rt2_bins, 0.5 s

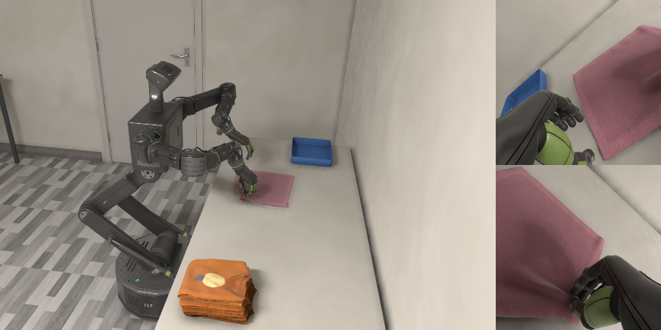R 459 -121 818, -15 0 -99, 99 -4 -15, 1, tips 15 42 122, 21 58 124, 4 58 124, -12 56 122, -28 57 109. L 401 130 865, 7 -1 -100, -100 0 -7, 43, tips 15 -18 124, 21 -76 125, 4 -76 125, -12 -76 122, -28 -78 109. Base. Camera 655 -1739 1827, -10 88 -47, 99 14 4

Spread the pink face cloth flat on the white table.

0 130 128 142 131 166 128 254 128 128 128 128 128 128 128 128 128 128 128 128 128 128 128 128 128 128 128 128 128 142 128 128 128 128 128 128 128 128 128 128 128 128 128 128 128 128 128 128
